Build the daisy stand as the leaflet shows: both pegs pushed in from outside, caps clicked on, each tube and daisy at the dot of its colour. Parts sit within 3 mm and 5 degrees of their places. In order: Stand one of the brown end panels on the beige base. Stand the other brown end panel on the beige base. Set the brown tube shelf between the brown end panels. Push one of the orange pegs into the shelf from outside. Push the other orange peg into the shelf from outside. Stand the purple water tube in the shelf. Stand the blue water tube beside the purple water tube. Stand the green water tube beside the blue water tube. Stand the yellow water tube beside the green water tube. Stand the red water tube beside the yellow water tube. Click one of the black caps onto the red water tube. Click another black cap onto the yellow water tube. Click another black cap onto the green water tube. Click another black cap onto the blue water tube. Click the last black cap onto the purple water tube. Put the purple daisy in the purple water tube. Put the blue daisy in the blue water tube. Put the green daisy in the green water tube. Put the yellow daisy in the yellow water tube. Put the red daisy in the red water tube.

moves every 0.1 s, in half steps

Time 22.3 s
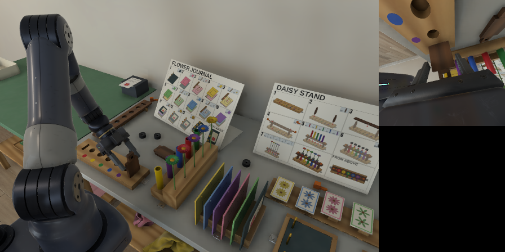C537 R439661412559571462554501584065e410542401

R484470511
R483468514
R488476519504502502500
R496488520506502507500
R501500527510502513504
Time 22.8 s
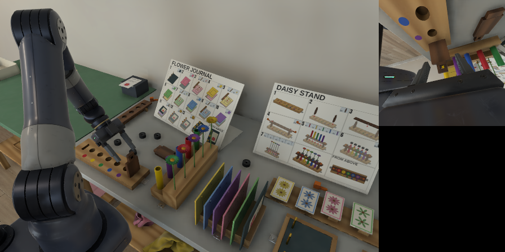C537 R435654417557573463554500584065e409538398

R505508539515502520500
R510510552517502525500
R514510558520502528500
R518510560522502529500
R524508556522502529500
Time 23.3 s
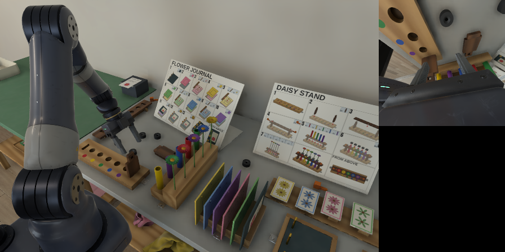C537 R438657431537589475556499583069e418536396

R531506550522502529500
R536504542522504529500
R541502535524504530500
R543504527522502529500
R547508518522502529500
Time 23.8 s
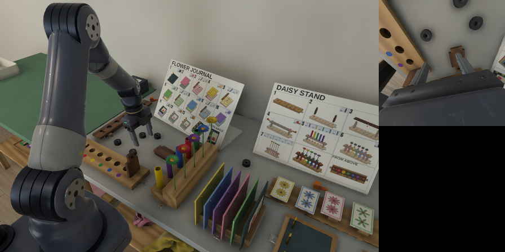C537 R448659443510599494559499581069e432535394

R548512510522502529500
R549514502522502529500
R551516494522502529500
R549516488521502527500
R544516489517502525500
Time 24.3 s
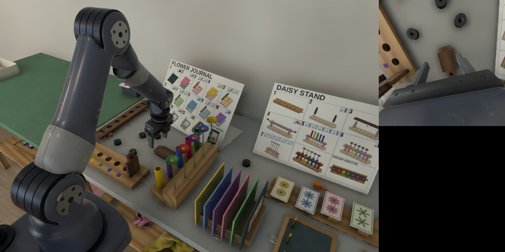C537 R461663443482597515561499579069e449538391

R532514492515502520500
R522512494511502514500
R513514495507500509500
R506522496
R503520497
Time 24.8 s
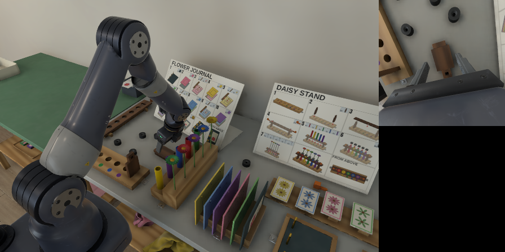C537 R467668442471593523562500578069e459543391

hold
hold
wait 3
R499500497
hold
R498498499
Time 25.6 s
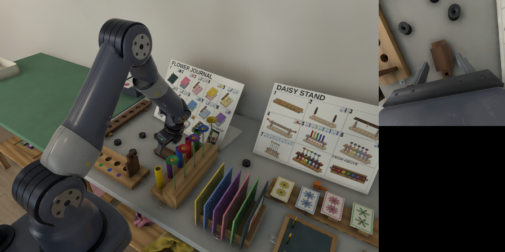C537 R467669442471593523562500578069e459543391

R498498499
hold
R499500497
R499510497
R498522499
R497526501
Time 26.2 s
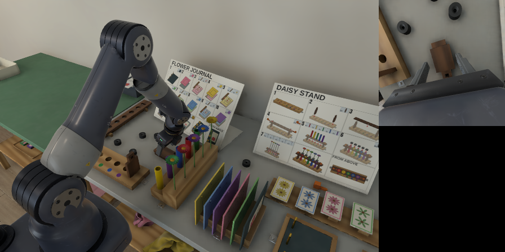C537 R467672442471593523562500578069e460545392

R498526499
R499524497
R499520497
R501512498
hold
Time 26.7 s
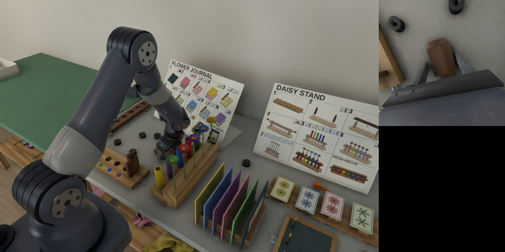C537 R467678442471593523562500578069e461549395

hold
R499498497500502500475
hold
hold
hold
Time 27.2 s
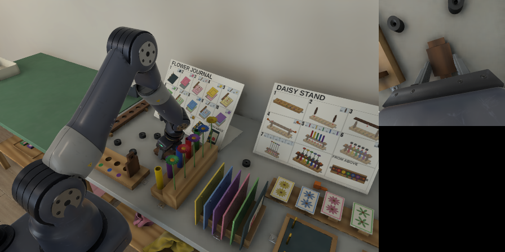C537 R467678442471593523563500578055e461549395

hold
hold
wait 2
R498482499
R498468499
R497466497499498497500
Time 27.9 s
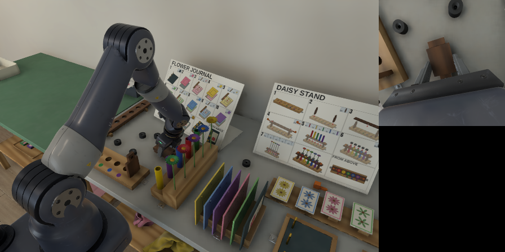C537 R466674442471593523563500578055e460547394

R493472495498498495500
R487472494494500489500
R480472491488500482500
R473470486484498478500
R468464484481498474500
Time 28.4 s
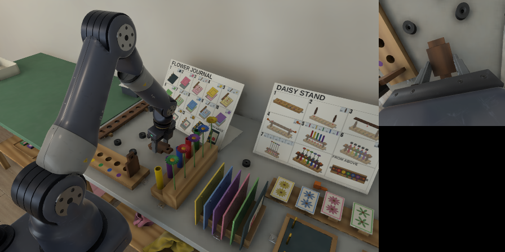C537 R461666440486598513562499579055e451539391

R463460484479498473500
R463458484480498472500
R466460483480498472500
R468458484480498472500
R468458484480498472500
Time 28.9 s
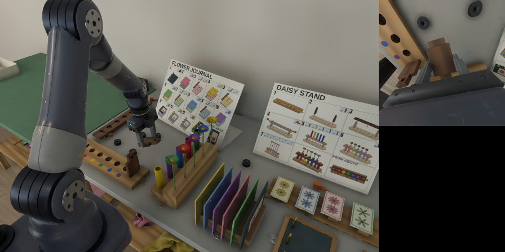C537 R452655436513599494559497581055e434531389

R468458484480498472500
R471462485483498475500
R475468487485500480500
R482476490489500486500
R488484493493500491500
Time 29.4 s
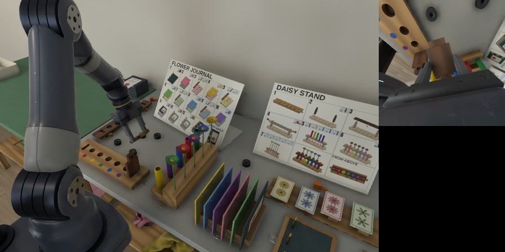C537 R445647433531593481558497582055e423529388

R493490495496500494500
R499496497
hold
hold
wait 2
R502502496
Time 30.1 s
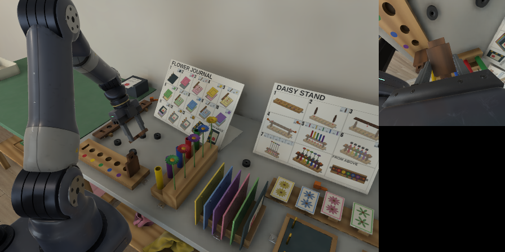C537 R444646433534592480558497582055e422529388

hold
hold
hold
B500503500
B500513500
B500528499
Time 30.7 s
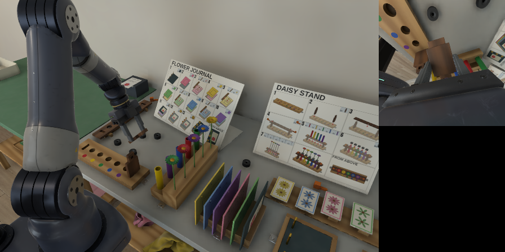C537 R443646433533592480558497582055e421529389

B499541498
B499551498
B499557498
B499559497
B499556497
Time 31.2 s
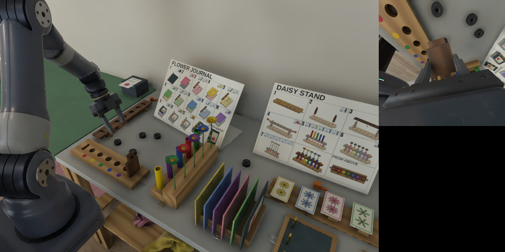C537 R419646448533592479558497581055e397529403

B499551498
R503498497 B500542499
B500530499
B500516499
hold
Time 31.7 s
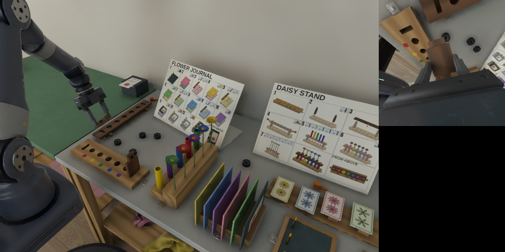C537 R403646458533592479559497581055e381529414

hold
hold
hold
hold
hold
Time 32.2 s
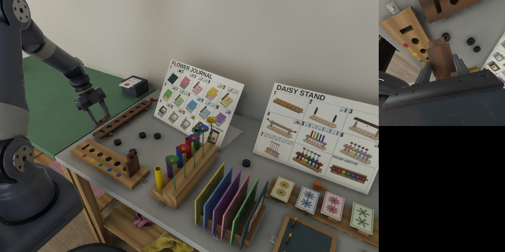C537 R403646458533592479559497581055e381529414

hold
R495502496498500495500
R488504493491500490500
R481506489487498484500
R475510487484498478500
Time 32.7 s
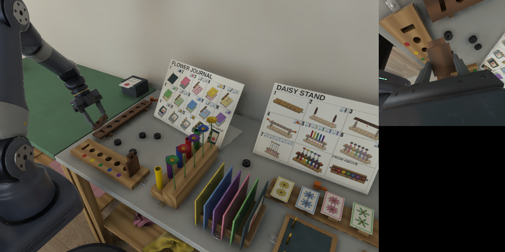C537 R400647457542587473558497582055e377531417

R468512484481498472500
R463514484478498471500
R463514484478498471500
R465512485478498471500
R463510484478498471500
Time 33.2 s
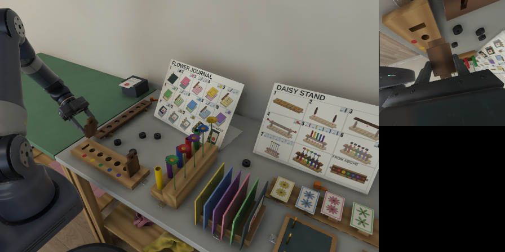C537 R390651453564564458556498583055e364543428

R463512484478498471500
R465512485480498472500
R469510486481500474500
R478508490485500480500
R488510493489500486500
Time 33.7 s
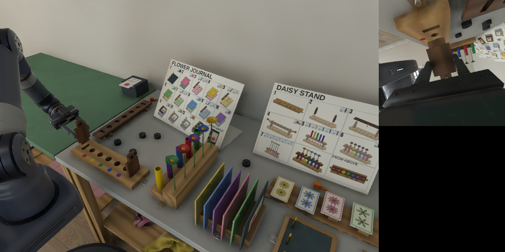C537 R382654450577540450554500584055e352558436

R493518495494500493500
R495524496
R497516497
hold
hold
hold
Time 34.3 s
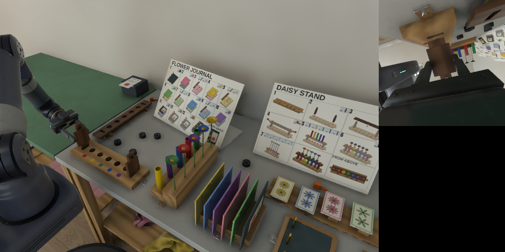C537 R381658450578538450554500584055e350564438

hold
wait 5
R502506501501498498500
R502514501
R502516501
R500512500
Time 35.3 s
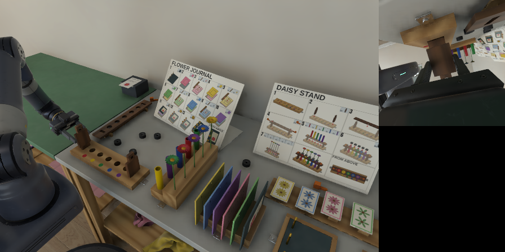C537 R381661450579537450554499584055e349566439

R501506498
hold
hold
hold
R501506498
R501514498
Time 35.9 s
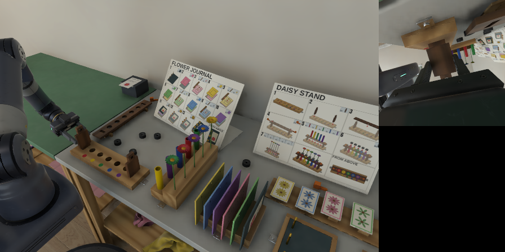C537 R381662450579537450554499584055e349567440

R501514498
R501510498
hold
R501504498
hold
hold
